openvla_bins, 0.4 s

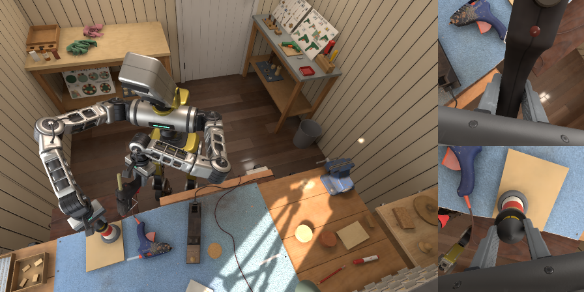R -485 315 893, -2 61 79, -68 57 -46, 36. L -319 142 903, -23 72 66, -84 -49 24, 28. Base. Camera 2030, 9 -56 -83

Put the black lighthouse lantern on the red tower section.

127 133 134 128 128 128 61 128 128 128 128 128 128 0 128 128 128
